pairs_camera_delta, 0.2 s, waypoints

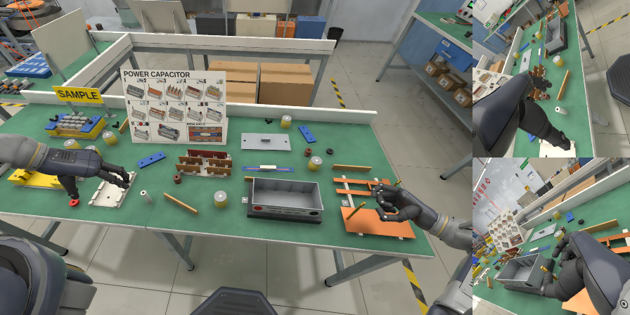R 386 130 567, -95 10 29, 11 -76 64, 17, tips 17 24 106, 17 70 107, 6 44 74, -10 40 66, -21 39 60. L -345 80 506, 0 64 77, -95 25 -21, 96, tips 15 12 123, 24 -105 124, 6 -106 125, -10 -40 66, -21 -39 60. Base. Head 6 50. Camera 647, 0 -64 -77

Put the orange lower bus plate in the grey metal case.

R: position x=+0 y=+6 z=+7 rotation rx=+0.0 ry=+0.1 rz=-0.1 grip=+1 thumb thumb_x=+0 thumb_y=+0 thumb_z=+0 index index_x=+0 index_y=+0 index_z=+0 middle middle_x=+0 middle_y=+0 middle_z=+0 ring ring_x=+0 ring_y=+0 ring_z=+0 little little_x=+0 little_y=+0 little_z=+0 | L: position x=+0 y=+0 z=+0 thumb thumb_x=+0 thumb_y=+0 thumb_z=+0 index index_x=+0 index_y=+0 index_z=+0 middle middle_x=+0 middle_y=+0 middle_z=+0 ring ring_x=+0 ring_y=-1 ring_z=+1 little little_x=+1 little_y=+1 little_z=+0 | base forward=+0 left=+0 turn_left=+0.0
